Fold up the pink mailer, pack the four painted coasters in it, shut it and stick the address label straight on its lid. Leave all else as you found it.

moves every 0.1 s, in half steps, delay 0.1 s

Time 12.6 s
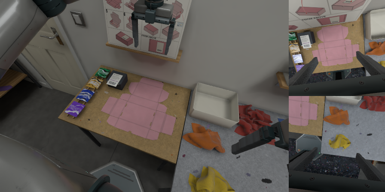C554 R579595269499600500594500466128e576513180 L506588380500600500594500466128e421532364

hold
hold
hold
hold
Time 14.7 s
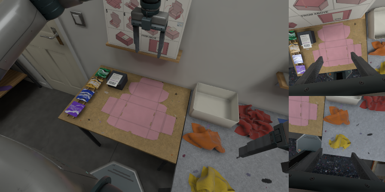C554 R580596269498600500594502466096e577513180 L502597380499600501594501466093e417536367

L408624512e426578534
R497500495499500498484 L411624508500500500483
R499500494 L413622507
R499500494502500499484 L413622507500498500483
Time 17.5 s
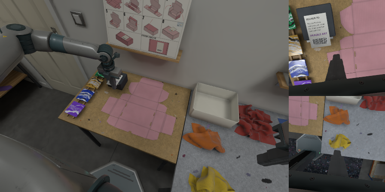C554 R579596268499600500594501465000e576513180 L451668388500600500594500466000e368576375

R501508497503502501500e530518537
R504514500503504503500e536528534
R507522501505506506500e541540532
R511528504505508506500e546548532
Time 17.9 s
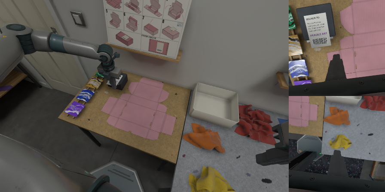C554 R580597269498600501593502464000e577515179 L451668387500600500594500466000e368576375

R510536508506510508500e550558532
R510544511507512510500e554570535
R509552515508512512500e557582538
R507558521506512513500e562594544
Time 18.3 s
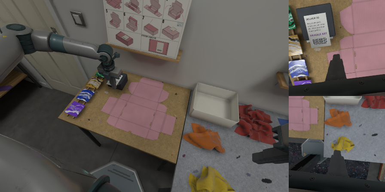C554 R582604271492599506590510458000e581522179 L451667387500600500594500466000e368576375

R505566526507512515500e565612545
R501572535507512515500e566624553
R496580544505512515500e567630564
R489584552503510516500e566634575
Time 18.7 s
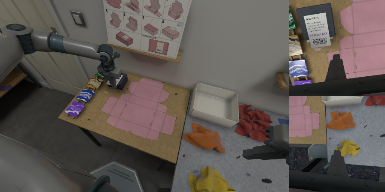C554 R583615277483598511585520452000e587535180 L451668387500600500594500466000e368576375

R481588559503508516500e562644582
R474590567502506514500e556646593
R466590573501504513500
R459590578499502512500e545638616
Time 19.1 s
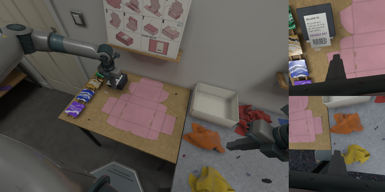C554 R580631288474596513580529448000e595552189 L451668387500600500594500466000e368576375

R451588584498500510500e536632626
R443584590497498508500e528620637
R438578595495496504500e521602649 L497502497
R434570595496494502500e512586653
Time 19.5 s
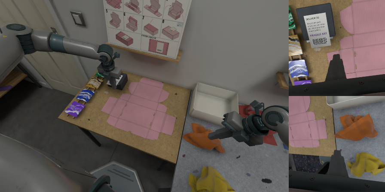C554 R572646303467594511578534448000e601571205 L451668387500600500594500466000e368576375

R431564594495492498500e504570657
R430560592496492495500e495558661
R432552591494490492500e489546662
R435546588495490489500e482532661
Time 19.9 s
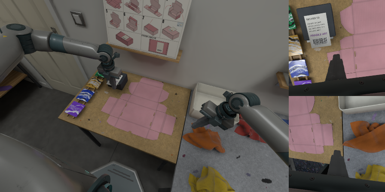C554 R561657320467594506581531450000e602582227 L451667388500600500594500466000e368576375

R437540582496488486500e476520657
R443532577497488484500e470506650
R448526573499488483500e466498641
R455520569500488480500e461494635
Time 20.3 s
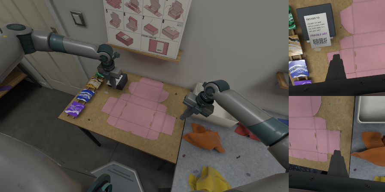C554 R551664333473596501586525454000e599585250 L451668388500600500594500466000e368576375

R461516562500490480500e458488628
R467512557502490479500e455488618
R473508552502490479500e458484603
R477504546502492481500e458482594
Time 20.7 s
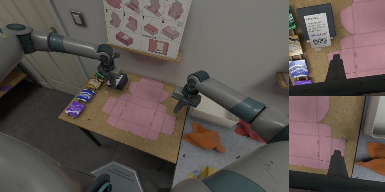C554 R544667346486599499591513461000e594581268 L451668388500600500594500466000e368576375

R484502541501492484500e458486586
R487500535501494484500e460486576
R491498528502496486500e465490562
R492498521501496488500e468492555
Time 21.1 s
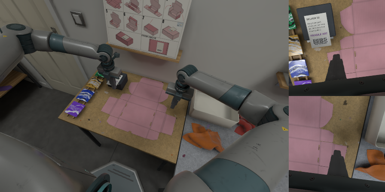C554 R542667353496600499594504465000e589577280 L451668388500600500594500466000e368576375

R494498511501498493500e474498543
R496500506
hold
hold
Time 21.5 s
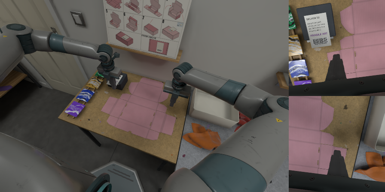C554 R541667356500600500594500466000e587575285 L451668388500600500594500466000e368576375

hold
hold
hold
R499502498
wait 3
R501546506 L504546505
R501590517 L510588513
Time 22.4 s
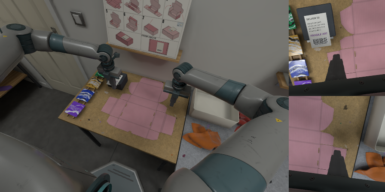C554 R541667356500600500594500466000e587575285 L451668388500600500594500466000e368576375

R504618522 L512616516e552576494
R502612523501500497500 L510612517e551572492
R502596514 L507596510e544562491
R498578505 L502578504e537556489
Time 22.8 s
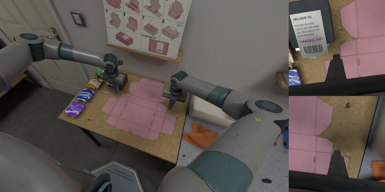C554 R542684360500600499594500466000e583584289 L453684391500600499594500466000e373586374

R499558498 L499558498e533546491
R498542496 L498542496e527534492
R498526496 L499526498
hold
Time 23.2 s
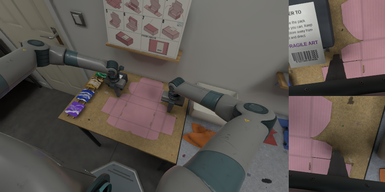C554 R542695361500600500594499466000e580591291 L453695391500600500594500466000e375592373

hold
hold
R496508500 L501508497
R492504502 L505504496
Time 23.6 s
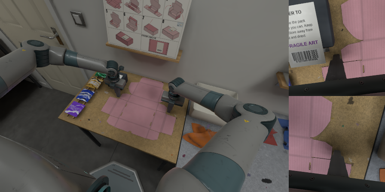C554 R542695361501600500594499466000e579591291 L453695391500600500594500466000e376592373

R488504503 L506504495
R484504503 L509504496499500498500
R480504505 L513504494
R480502505
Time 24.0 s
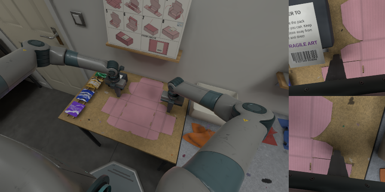C554 R541695361501600500594499466000e579591291 L454695391500600500594500466000e376592373

R484492503
R487482501502500504500e488494517 L504504494
R489472501504500509500e496496506
R487468501506500517500e506498493
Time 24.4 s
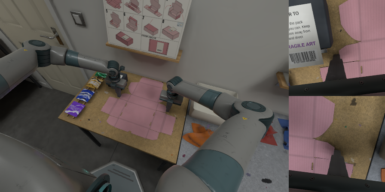C554 R540694362501600500594499466000e579590292 L455695391500600500594500466000e377592373

R481470502512500530500e515510475
R473470504514500540500
R459474510517500545500
R448478515514500540500
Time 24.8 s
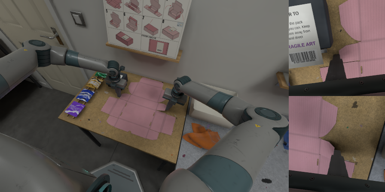C554 R538689362484598506593517467000e584589286 L455695391500600500594500466000e377592373

R435482521508498523500
R429490522500500500500
R435492521494500483500
R440498517492500473500
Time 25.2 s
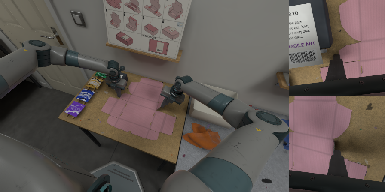C554 R529686365472595510590530468000e584591284 L455695391500600500594500466000e377592373

R441508516491500471500e423496600
R444520517491500476500e417504596
R452532516494500483500
R461540511
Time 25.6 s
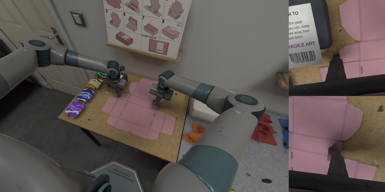C554 R519687369487599505593514467000e574589298 L455695391500600500594500466000e377592373

R476542505
R487538500
R497526497 L506504493
L508502494
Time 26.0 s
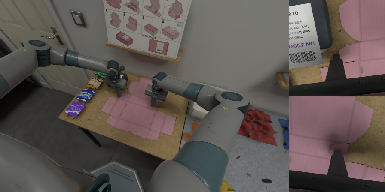C554 R514693371491600504594510467000e568593303 L455695391500600500594500466000e377592373

L508492494
L507482492
L509474491496500491500
L514470491494500483500
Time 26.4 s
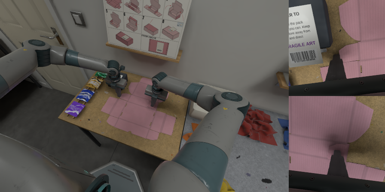C554 R514693371491600504594510467000e568593303 L455694391500600500594500466000e377592373

L519470489488500470500
L526470486485502458500
L540472482483502455500
L553478477485500458500
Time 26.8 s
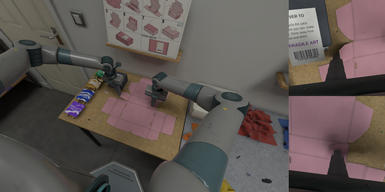C554 R514693371491600504594510467000e568593303 L457689390517598494593482467000e368592372

L564484472492500477500e526518499
L569492473499500498500e570504509
L562492476506500517500e604490516
L558496478510500526500e625492513
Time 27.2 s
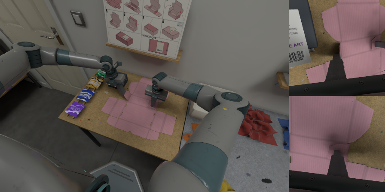C554 R514693371491599504594510467000e568593303 L467686386528596490590471468000e367594371

L555508477511500528500
L553518477509500524500
L546532481506500517500
L536540483
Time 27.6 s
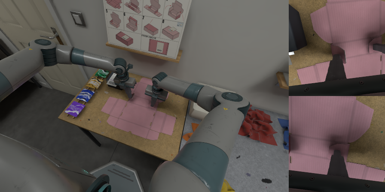C554 R514693371491599504594510467000e568593303 L476687383514599495593485467000e385591373

L524542489
R501508497 L510534493
R512476492 L503522497
R525438486500500500500
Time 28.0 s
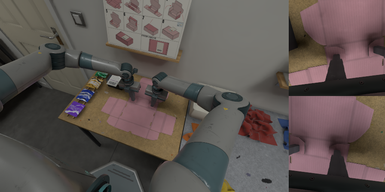C554 R514693371490599504594510467000e568593303 L481693382510599496594489467000e393595372

R536404472503496507500
R534396455506488513500e556452454 L497502497
R516420435504468509500 L486472502
R491448418503446501500 L472438506502500499517e483468510
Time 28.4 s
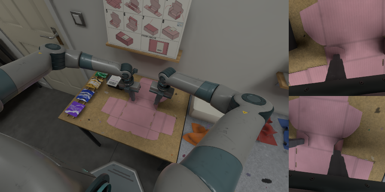C554 R519680367487599505594514469000e577586296 L481693382510599496594489466000e393596372

R467472405502430495500 L461410511499500494500e458454515
R453482398502424490500 L460406510496500491525
R446490397502424490500 L487420491486502498500
R442498399502424490500 L523440469479502507521
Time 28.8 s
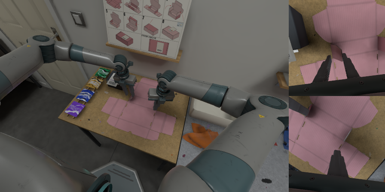C554 R516673352487599503599513505000e582580290 L476681383513599496593486467037e385588374

R439510407503424492500e478504528 L557472452473502519500
R433520412503424492500 L572502440472502524521
R426524417503424492500 L574526437472504526500
R421528420502426490500 L568540438474504525516
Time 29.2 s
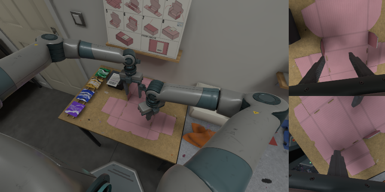C554 R504674334492600500584506554000e581580293 L485674376503598480594490467079e396586374

R417528421502426490500 L559552442478504523500
R418528423502428490500 L549562449481502520500
R426526431501434493500 L532572463487502515500
R437522441501444493500e442514551 L516576477494500507500
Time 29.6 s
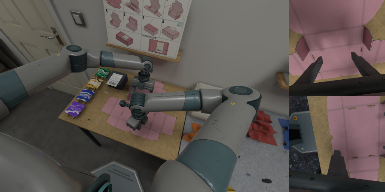C554 R491678322498600500553501585000e571584303 L495684367489593466594499466096e420593366

R458514462500462496500 L504570489
L497556495
L495534498
R497502495
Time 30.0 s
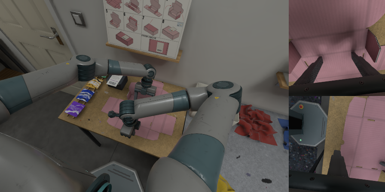C554 R484680316500600500534499594000e563587310 L497693365487592464594500466096e428601360

hold
hold
hold
hold
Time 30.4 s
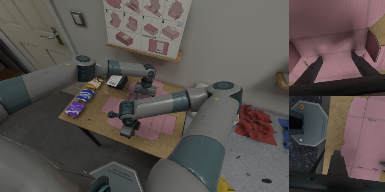C554 R484680315500600500534500594000e563587310 L497694365487592464594500466096e429601359

hold
R500502500
R501504502
hold
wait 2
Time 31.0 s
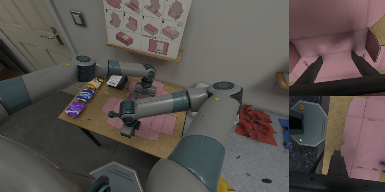C554 R484681316500600500534500594000e563587309 L497694365487592464594500466096e429602359

R499530498
R499556498
R499572498
R500566500
R499552498
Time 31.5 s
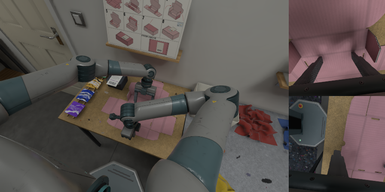C554 R484688316500600500534500594000e562592309 L497694365487592464594500466096e429602359

R499540498
R499524498
hold
R500504504
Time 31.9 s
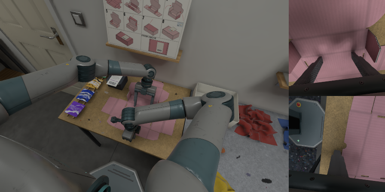C554 R484695316500600500534500594000e562597307 L497694365487592464594500466096e429602359

R502504508
R503504512
R503502512502500499500
R503494512509500496500
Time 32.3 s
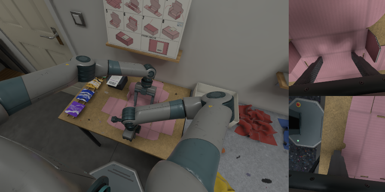C554 R485695316500600500533500594000e562597307 L497694365487592464594500466096e429602359

R503482505519500493500
R503474507534500487500
R503472512547500483500
R506472517554500479500e467524515
